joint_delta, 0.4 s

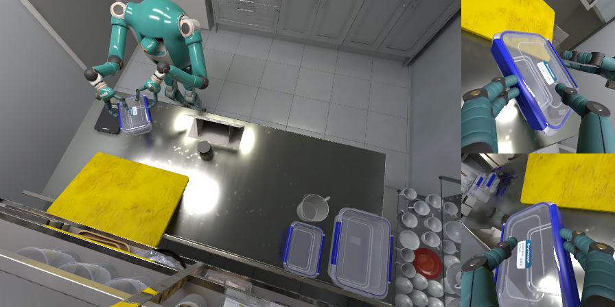R joints 76 5 4 69 39 -88 100, 654 43 1107, 42 65 -63, 48 -75 -46, 71, tips 0 -43 145, 12 42 147, -12 49 146. L joints 49 32 -6 120 41 -88 145, 559 135 1098, 75 -40 -53, -7 -84 54, 59, tips 0 37 145, 12 -40 146, -12 -39 147. Torso joints 479. Base. Camera 1113 895 2246, -33 -14 -93, -31 95 -4

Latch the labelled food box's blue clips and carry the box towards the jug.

R608496493491400478673485i500500500m500476499 L647549576296720485311484t500500500i500513499m500508499 B500500500
